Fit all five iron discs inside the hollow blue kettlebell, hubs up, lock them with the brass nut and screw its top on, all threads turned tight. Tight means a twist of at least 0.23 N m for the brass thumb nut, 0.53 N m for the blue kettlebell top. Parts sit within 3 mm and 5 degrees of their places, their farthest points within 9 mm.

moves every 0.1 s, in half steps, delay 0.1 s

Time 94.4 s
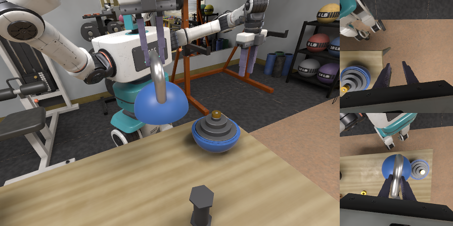C533 R489536374500600500598500521030e421498353 L580578439500600500585500552042e573533510

R586488497500464500500e571482528
R590488495497464499500e577492525
R592494497497464499500e584502527
R596498502499466498500e587510530
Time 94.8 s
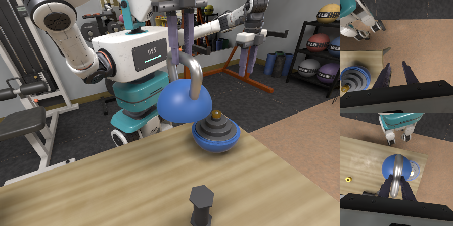C533 R509537374500600500587500548030e438495358 L580578439500600500585500552042e573533510

R596506508500466500500e587516537
R592516520499468498500e582518539
R578524529499472498500e570522535
R551522530499480498500e547516524
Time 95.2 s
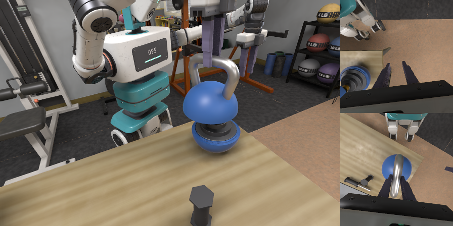C533 R530542377500600500572500569030e457499365 L580578439500600500585500552042e573533510

R525514523500488500500e524508515
R507500513e510500511
Re502498506
hold
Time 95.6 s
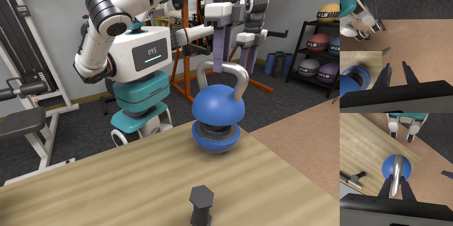C533 R536547381500600500566500575030e465502368 L580578439500600500585500552042e573533510

hold
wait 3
R495484504
hold
R495484504
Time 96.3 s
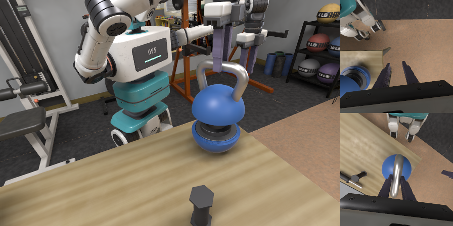C533 R535547381500600500566500575030e465502368 L580578439500600500585500552042e573533510

hold
hold
R498494501500486500500
R498502501500470500500
R498512501500466500500e497510491
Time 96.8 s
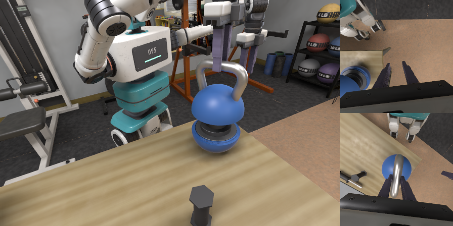C533 R535547381500600500563500578030e464502368 L580578439500600500585500552042e573533510

R498516501500468500500e492510490
R496528501500468500500e495514485
R496536501500468500500e495518480
R497540503501468502500e498522482
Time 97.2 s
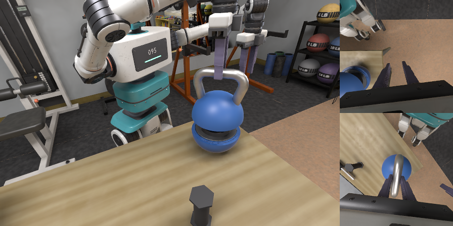C533 R535554380500600500541500591030e464505364 L580578439500600500585500552042e573533510

R499536503501470502500e500520487
R499524503500480500500e499514490
R498510501500494500500e498506494
R497500503e500502500
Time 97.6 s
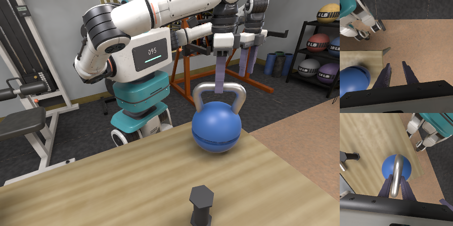C533 R535565380500600500520500598030e464511360 L580578439500600500585500552042e573533510

R497500503e498500501
Re497498499
hold
hold
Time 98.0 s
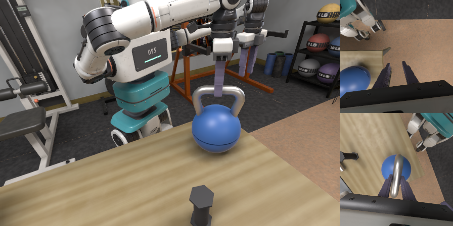C533 R535568381500600500520500598030e464511360 L580578439500600500585500552042e573533510

R499490498500544500500
R499490498500586500500e494484508
R499490498500602500500e493478511
R499490498498602501500e494478513
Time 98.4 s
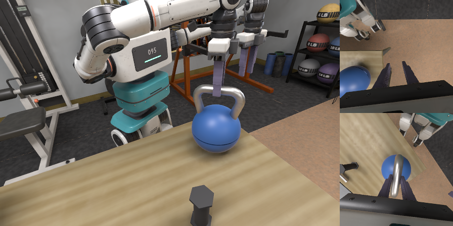C533 R535568381500600501550500587030e463510360 L580578439500600500585500552042e573533510

R499490498498600501500e497478514
R499490498498600501500e495478515
R499490496498602501500e495478515
R499490496498602501500e495478515
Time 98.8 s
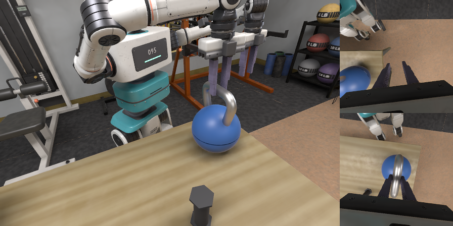C533 R535568381500600500596500528030e462506363 L580578439500600500585500552042e573533510

R499490496498602501500e495478517
R499490496498602501500e494476519
R497490497498602501500e495476521
R497490497498602501500e495478521
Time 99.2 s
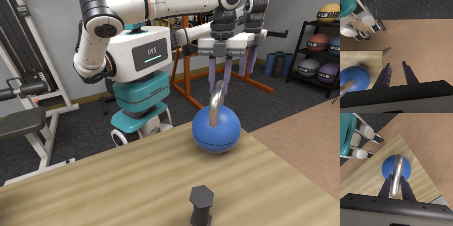C533 R535568381500600501588500453030e461502366 L580578439500600500585500552042e573533510

R497490497498602501500e497478522
R497490497499602503500e498476524
R497490497499600503500e499476526
R497490497499602503500e499478526
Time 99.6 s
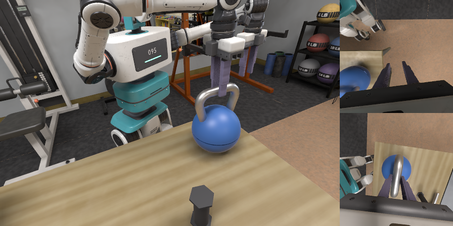C533 R535568381500600501530501405030e461497370 L580578439500600500585500552042e573533510

R497490499499602503500e499490515
R497490499499602503500e501496508
R496490499499600503500e499498504
R496490499498600501500e500500500
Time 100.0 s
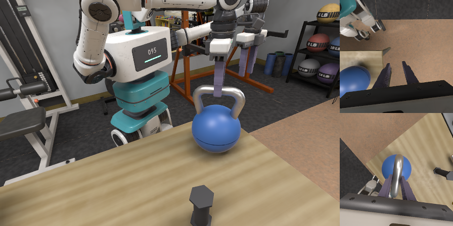C533 R535568381500600501455501411030e460495373 L580578439500600500585500552042e573533510

R497490499498600501500
R497490499500598500500e500500500
R498490501500598500500e500504494
R498490501501600502500
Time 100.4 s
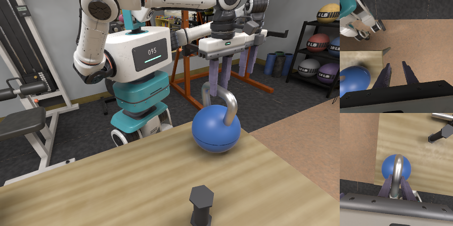C533 R535568381500600500406500467030e460495373 L580578439500600500585500552042e573533510

R498490501501600502500e500500500
R498490501500600500500e499502496
R498490501500600500500e500500500
R498502501500592500540e501492508
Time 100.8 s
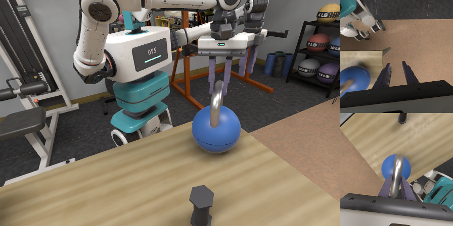C533 R535568381500600500409500542030e460495373 L580578439500600500585500552042e573533510

R500502500500556500500
R500502500498518501500
hold
hold
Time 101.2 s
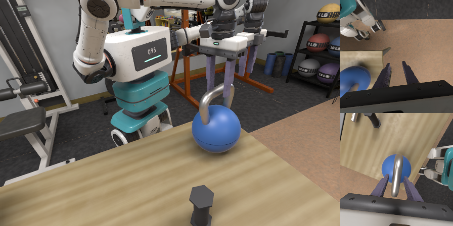C533 R535568381500600500437500578064e460493374 L579577439500600500585500552042e573533510

R498502501
R498498501
R498478501500496500500
R500458500502492499500
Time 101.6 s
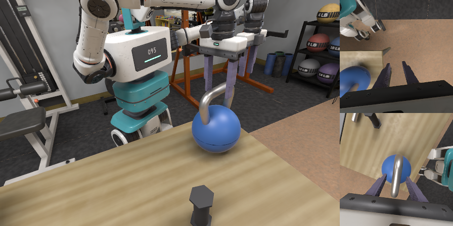C533 R535568381500600500436500577070e460493375 L579578439500600500585500552042e573533510

R501452502500480500500
R499456503500464500500
R499474503500434500500
R500492500500408500500
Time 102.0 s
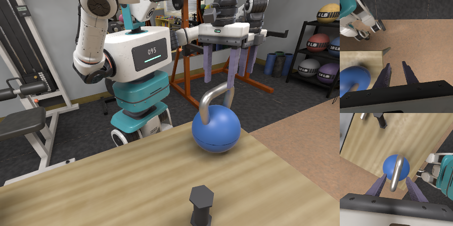C533 R535559381500600500425500566070e460492375 L579578439500600500585500552042e573533510

R502500499500398500500
R500500500500396500500
R500500500500394500500
R500500500500394500500
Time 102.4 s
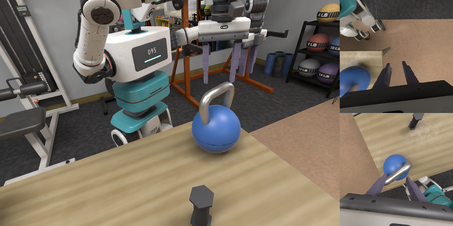C533 R535557381500600500400500499070e461496371 L580578439500600500585500552042e573533510

R500500500500394500500e504516488
R500502500500394500500
R498500501500394500500
R500500500500394500500
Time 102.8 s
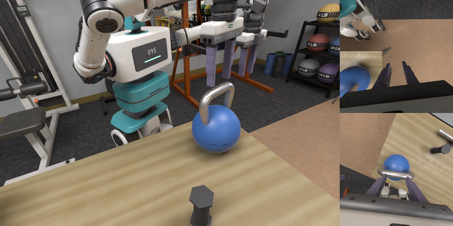C533 R535557381500600500425500434070e462501367 L580578439500600500585500552042e573533510

R500500500500394500500
R500500500500394500500e503514490
R500500500500394500500
R500504500500400500500
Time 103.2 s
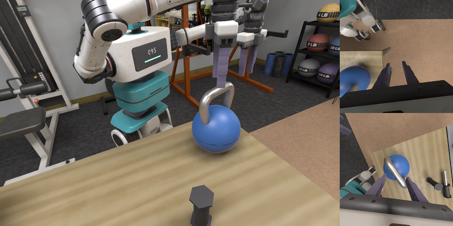C533 R535558381500600500505500400070e463505364 L580577439500600500585500552042e573533510

R500528500500424500500
R500550500500450500460
R500552500500472500460
R500540500502488499460
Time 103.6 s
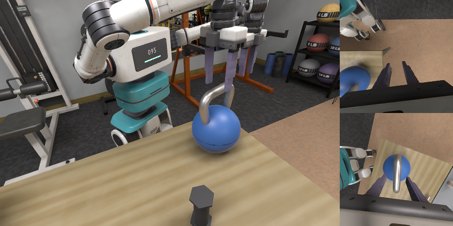C533 R535563381500600499559500419070e464509361 L579577439500600500585500552042e573533510

R500520500
R500506500500500500474
hold
hold
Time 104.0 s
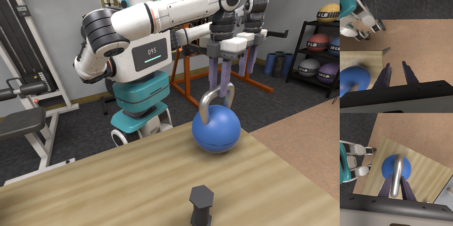C533 R535568381500600500564500423030e463512359 L580578439500600500585500552042e573533510

hold
R499500503501500502490
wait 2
R499500503501544502500e498486507
R499500503501586502500
R499500503501602502500
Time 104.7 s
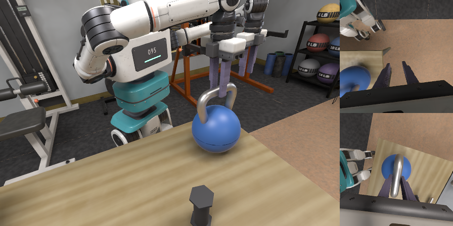C533 R535569381500600500544500410030e463511360 L579577439500600500585500552042e573533510

R499500503501600502500
R499500503501600502500
R499500503501602502500
R498500501500602500500e495478515
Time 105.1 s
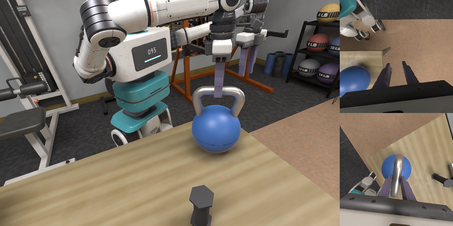C533 R535569381500600500468500405030e462507362 L579578439500600500585500552042e573533510

R498500501500600500500
R498500501501600502500
R498500501501602502500
R498500501501602502500
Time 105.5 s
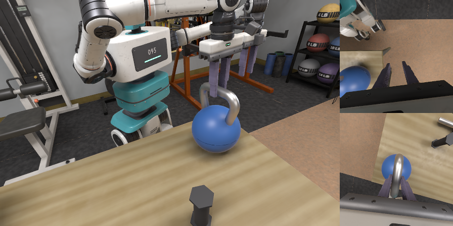C533 R535569381500600500411500455030e461503365 L580578439500600500585500552042e573533510

R498500501501602502500e497476522
R498500501501602502500
R497500499501600502500
R497500499501600502500
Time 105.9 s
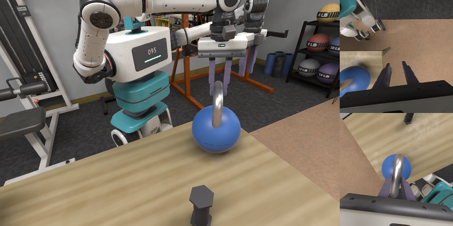C533 R535569381500600500405500532030e461498369 L580577439500600500585500552042e573533510

R496500499501594502540
R496500499501558502500
hold
R496500501501500502500
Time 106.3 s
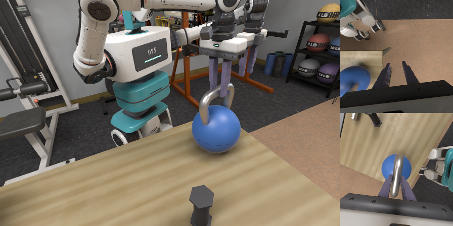C533 R535569381501600500436500577030e460494373 L580578439500600500585500552042e573533510

hold
hold
R502496499
R499478498500496500500
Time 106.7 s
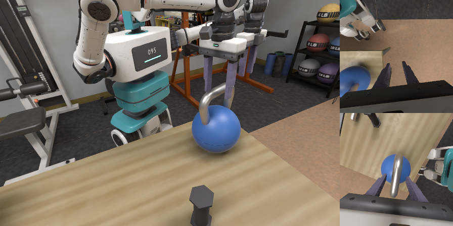C533 R535569381500600501436499577070e460495373 L579577439500600500585500552042e573533510

R499458498500492500500
R500448500500480500500
R501452502500464500500
R500472500500434500500
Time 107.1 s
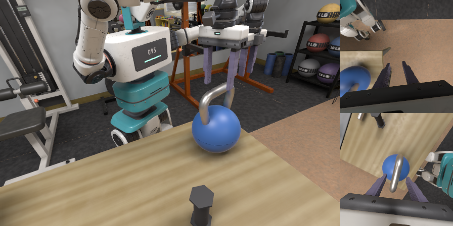C533 R535560381500600501427499569070e460494374 L579577439500600500585500552042e573533510

R500492500500408500500
R499500498500398500500e503514484
R499500498500394500500
R500500500499394498500
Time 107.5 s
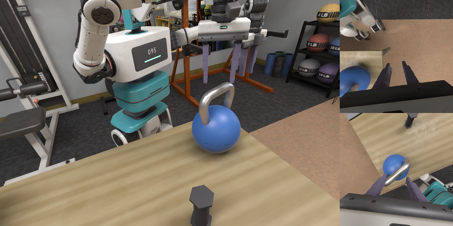C533 R535557381500600500400499508070e461496371 L580577439500600500585500552042e573533510

R501502502499394498500
R500500500500394500500
R500500500500394500500
R500500500500394500500
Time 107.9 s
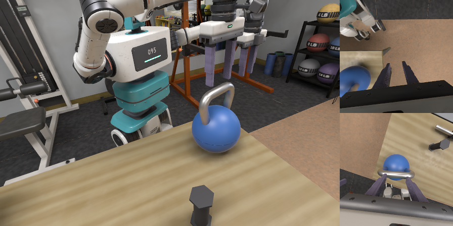C533 R535557381500600500425500434070e462500367 L579577439500600500585500552042e573533510

R500500500500394500500e506514492
R500500500500396500500
R500500500500396500500
R499502498500394500500
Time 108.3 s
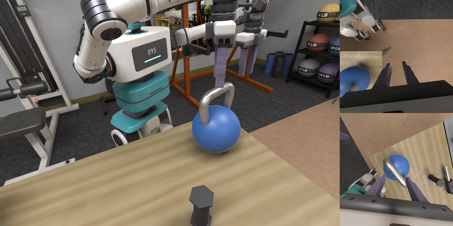C533 R535557381500600500495500400070e463504365 L579577439500600500585500552042e573533510

R502506499500398500500
R500528500500422500500
R500550500500450500460
R500550500500474500460e497518486
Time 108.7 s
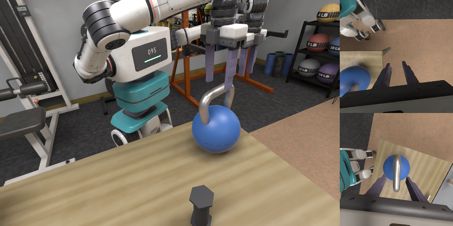C533 R535562381500600500557500418070e464509362 L579577439500600500585500552042e573533510

R500538500500488500460e497510491
R499520503
R500508500500500500461
hold
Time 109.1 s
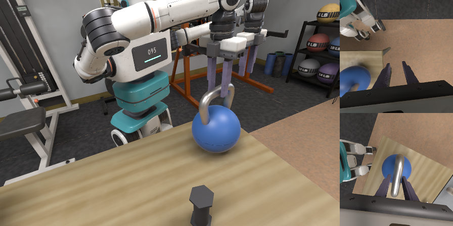C533 R535568381500600499564499423031e464512359 L579577439500600500585500552042e573533510

hold
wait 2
R499502503503538501490
R499502503503574501500
R499502503501588502500
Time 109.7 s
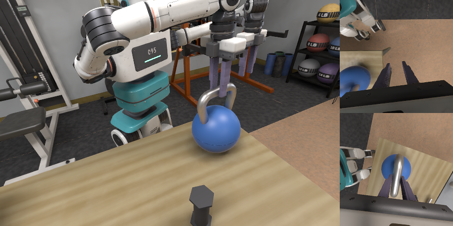C533 R535568381500600499548499412030e464511359 L579577439500600500585500552042e573533510

R499502503501588502500
R498502501501588502500
R498502501500586500500e493480511
R498502501500586500500
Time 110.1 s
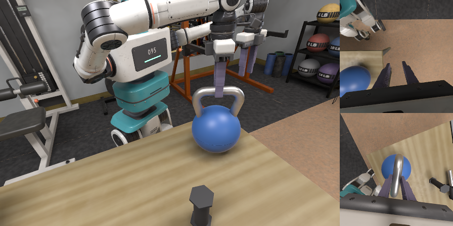C533 R535568381500600499482499402030e463509361 L580578439500600500585500552042e573533510

R498500501500586500500
R498500501500580500500
R498502501500572500500
R498506501500556500500
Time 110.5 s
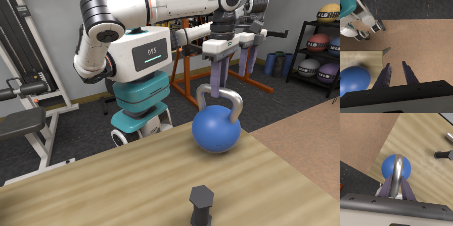C533 R535569381500600500432500426030e462505363 L580578439500600500585500552042e573533510

R498510501500544500500
R498514501500538500500
R498516501500536500500
R498518501500534500500
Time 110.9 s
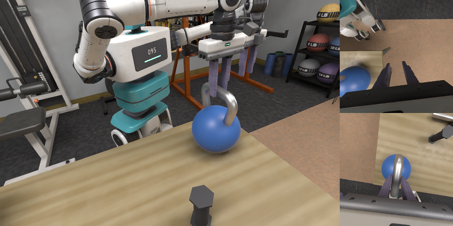C533 R535569381500600500408500460030e462503365 L579577439500600500585500552042e573533510

R498518501500530500500
R498518501500526500500
R498518501501520502500
R498518501501512502500
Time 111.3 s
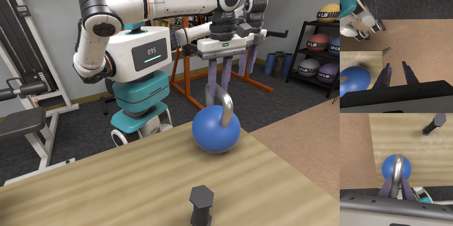C533 R535569381501600500402501480030e461502365 L579577439500600500585500552042e573533510

hold
hold
R502500499500500500500
hold
hold
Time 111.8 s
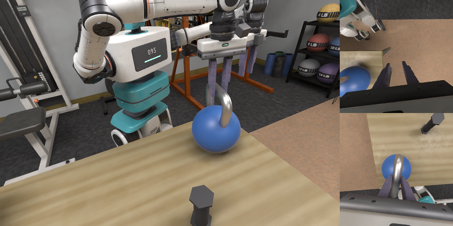C533 R535569381501600500402501482030e461502366 L579578439500600500585500552042e573533510

hold
R502500499500500500524
hold
hold
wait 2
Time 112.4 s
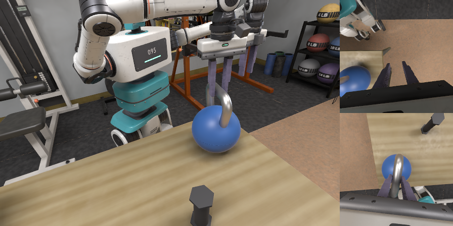C533 R535569381501600500402501482042e461502366 L579577439500600500585500552042e573533510

hold
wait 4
R501502497501502502500
R501504497501504502500
hold
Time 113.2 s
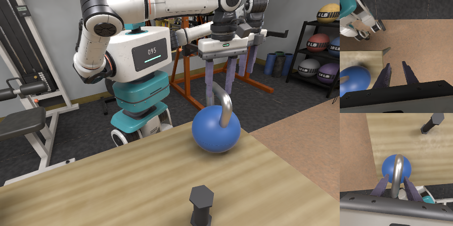C533 R535569381500600500401500483054e462502366 L579577439500600500585500552042e573533510

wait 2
R498500501500500500469
R496498501
R498498501
hold
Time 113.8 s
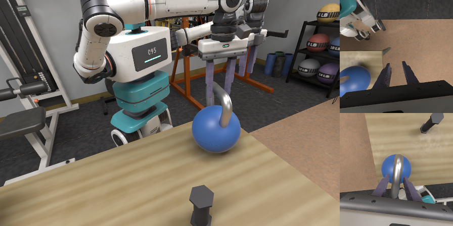C533 R535569381500600500401500484039e462502366 L580577439500600500585500552042e573533510

hold
hold
hold
R500504500500512500490
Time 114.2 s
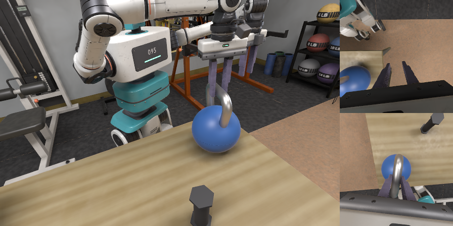C533 R535569381500600500401500483030e462502366 L579577439500600500585500552042e573533510

R500510500500522500500
R500514500500526500500
R500516500500526500500
R500518500500528500500
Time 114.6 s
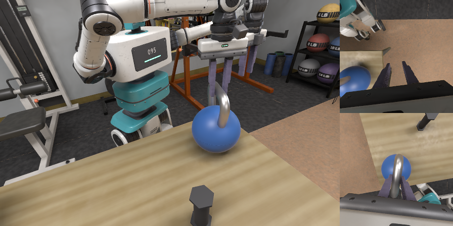C533 R535569381500600500400500495030e462501366 L579577439500600500585500552042e573533510

R500518500500530500500
R500518500500530500500
R500518500500528500500
R500518500500520500500
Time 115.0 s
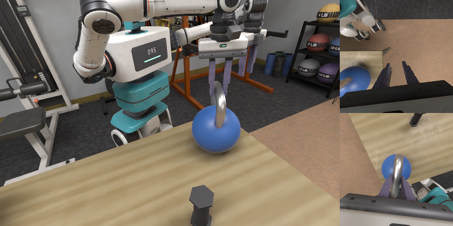C533 R535569381500600500401500511030e461501367 L579577439500600500585500552042e573533510

hold
hold
R500518500501510502524
hold
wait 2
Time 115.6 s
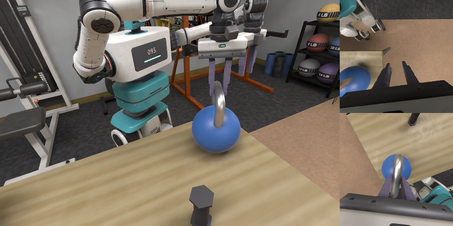C533 R535569381501600500401501514030e461500367 L579577439500600500585500552042e573533510

hold
hold
R500498500
hold
